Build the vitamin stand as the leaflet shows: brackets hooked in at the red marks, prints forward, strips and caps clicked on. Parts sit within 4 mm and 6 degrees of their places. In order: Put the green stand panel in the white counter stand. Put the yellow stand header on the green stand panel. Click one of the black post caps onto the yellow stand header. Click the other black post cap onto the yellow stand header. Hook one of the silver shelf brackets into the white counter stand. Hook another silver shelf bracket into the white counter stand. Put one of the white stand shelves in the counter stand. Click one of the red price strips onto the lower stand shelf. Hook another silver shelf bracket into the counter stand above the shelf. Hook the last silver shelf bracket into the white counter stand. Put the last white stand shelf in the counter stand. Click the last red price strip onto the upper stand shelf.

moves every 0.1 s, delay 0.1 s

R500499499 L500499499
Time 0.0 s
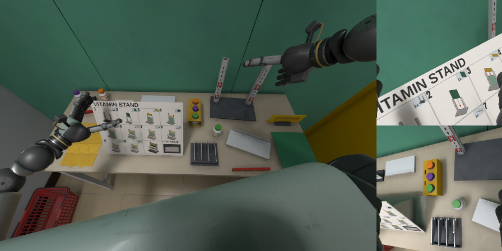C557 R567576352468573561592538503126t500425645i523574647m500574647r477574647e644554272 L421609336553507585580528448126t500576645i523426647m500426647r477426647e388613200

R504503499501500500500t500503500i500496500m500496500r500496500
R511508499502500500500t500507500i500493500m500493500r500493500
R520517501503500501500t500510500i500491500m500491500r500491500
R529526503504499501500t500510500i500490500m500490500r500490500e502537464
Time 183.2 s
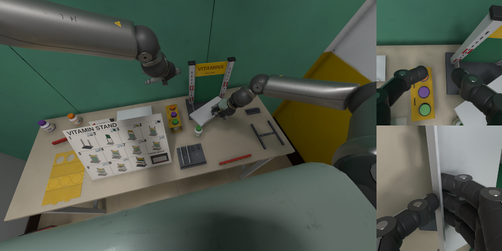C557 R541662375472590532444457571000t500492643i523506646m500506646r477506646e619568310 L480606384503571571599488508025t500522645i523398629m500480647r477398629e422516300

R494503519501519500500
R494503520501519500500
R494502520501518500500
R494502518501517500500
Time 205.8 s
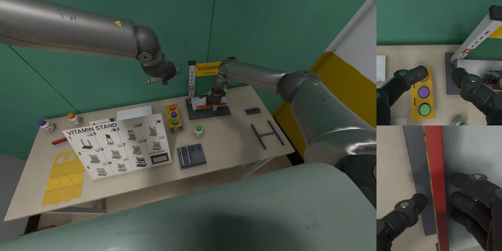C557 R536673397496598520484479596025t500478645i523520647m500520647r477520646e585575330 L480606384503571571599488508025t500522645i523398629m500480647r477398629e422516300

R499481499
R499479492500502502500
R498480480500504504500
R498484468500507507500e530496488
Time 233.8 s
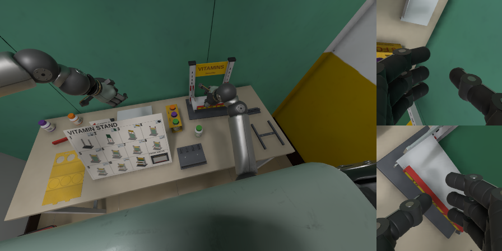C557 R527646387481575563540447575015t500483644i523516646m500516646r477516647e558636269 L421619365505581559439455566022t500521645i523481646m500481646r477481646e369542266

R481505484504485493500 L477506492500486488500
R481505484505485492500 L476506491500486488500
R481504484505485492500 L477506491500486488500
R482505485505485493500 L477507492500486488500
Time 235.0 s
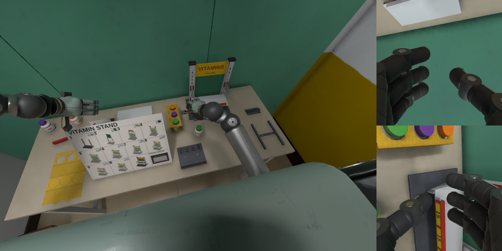C557 R508650372468571563486431571015t500483644i523516646m500516646r477516647e574636266 L390628356512577563401503514022t500521645i523481646m500481646r477481646e359552241

L480505492500486487500
L482505492500487488500
L483505492500487488500
L483504492500486487500
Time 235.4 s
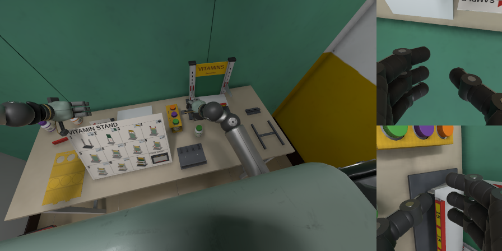C557 R508650373468571563486431571015t500483644i523516646m500516646r477516647e574636265 L381631353513574566403522494022t500521645i523481646m500481646r477481646e358554234

L485504493499487487500
L485504493499487487500
L487504493499486487500
L488503493499486487500
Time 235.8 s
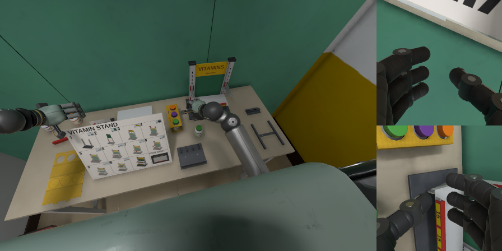C557 R508650373468571563486431571015t500483644i523516646m500516646r477516647e574636266 L373634350514572567412541474022t500521645i523481646m500481646r477481646e358555230

L488503493499486488500
L489503494499487488500
L490503494499486487500
L491503494499486488500
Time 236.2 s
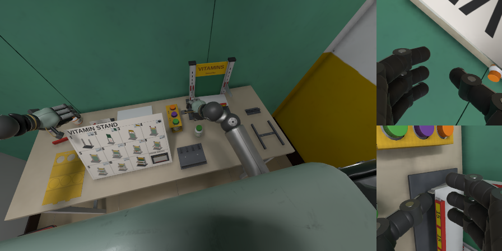C557 R508650373468571563486431571015t500483644i523516646m500516646r477516647e574636266 L368636347513571569429556456022t500521645i523481646m500481646r477481646e358556226

L491502494499487488500
L492502494498487488500
L492502495498486488500
L493503495499486488500
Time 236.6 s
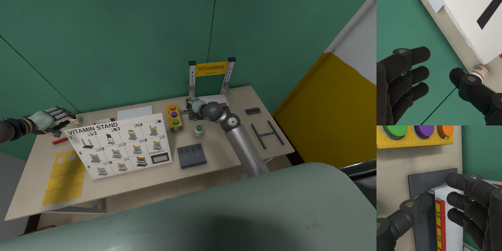C557 R508650373468571563486431571015t500483644i523516646m500516646r477516647e574636266 L363637345512570570452566442022t500521645i523481646m500481646r477481646e358556224

L493503494499486488500
L493502494498486488500
L493502495498486488500
L494502495499486488500
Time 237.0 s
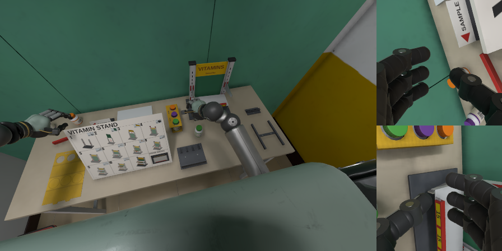C557 R508650373468571563486431571015t500483644i523516646m500516646r477516647e574636266 L359639343510570571479571433022t500521645i523481646m500481646r477481646e358556222

L494501495499486488500
L495501495499486488500
L495502495499486488500
L496502495499487489500
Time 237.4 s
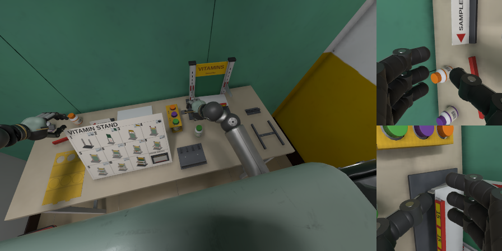C557 R508650373468571563486431571015t500483644i523516646m500516646r477516647e574636266 L356640341507570571507571430022t500521645i523481646m500481646r477481646e358557221

L498500497499492493500
L500499499
hold
hold
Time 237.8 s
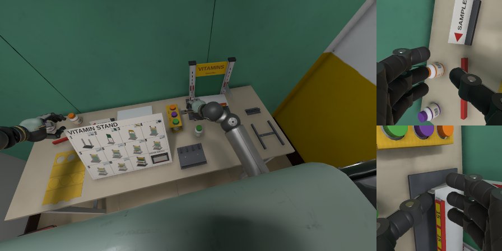C557 R508650373468571563486431571015t500483644i523516646m500516646r477516647e574636266 L354641340506570571524568431022t500521645i523481646m500481646r477481646e358557221

hold
hold
R502499499 L502498499
R503499500 L503498499
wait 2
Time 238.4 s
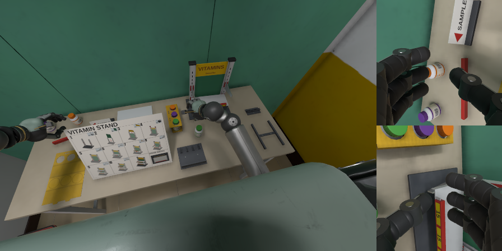C557 R508650373468571563486431571015t500483644i523516646m500516646r477516647e574636266 L355641340506570571523568431022t500521645i523481646m500481646r477481646e358557220

hold
L499500498500494495500
L497501496499488491500
L497501496499489492500
